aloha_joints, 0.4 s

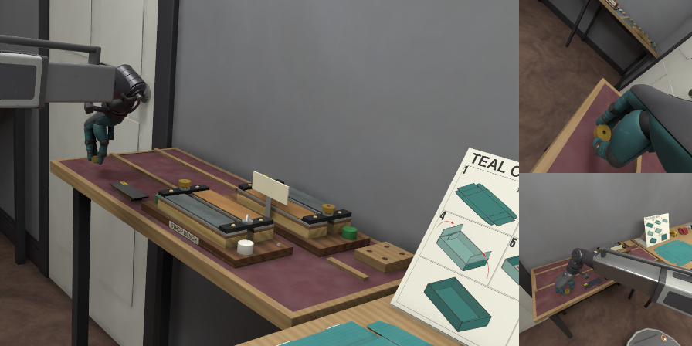R joints -44 82 208 36 -68 -73, 495 575 53, 0 0 -100, -30 95 0, 18, tips 15 30 122, 24 61 123, 6 65 123, -8 29 64, -17 31 56. Torso joints 665. Base. Camera 200 -1090 527, 39 88 -28, 92 -38 9
[-0.763, 1.438, 0.208, 0.624, -1.189, -1.281, 0.19, 0.015, 0.030, 0.122, 0.024, 0.061, 0.123, 0.006, 0.065, 0.123, -0.008, 0.029, 0.064, -0.017, 0.031, 0.056, 0.665, 0.000, 0.000, 0.000]

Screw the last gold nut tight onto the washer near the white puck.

[-0.631, 1.460, 0.176, 0.645, -1.335, -1.436, 0.03, 0.017, 0.047, 0.116, 0.022, 0.053, 0.121, 0.006, 0.057, 0.120, -0.008, 0.029, 0.062, -0.016, 0.031, 0.057, 0.665, 0.000, 0.000, 0.000]
